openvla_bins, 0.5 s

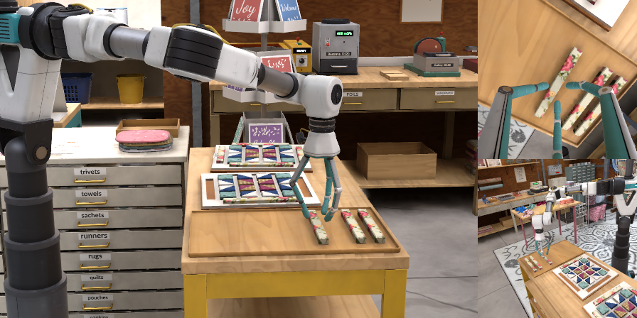R 192 130 1702, 0 97 25, 100 -1 5, 43, tips 0 -28 199, 24 14 199, -24 14 199. Base. Camera 605, -1 -97 -25

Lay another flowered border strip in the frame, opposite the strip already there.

129 130 130 128 128 128 62 128 128 128 128 128 128 128 128 128 128 128 128
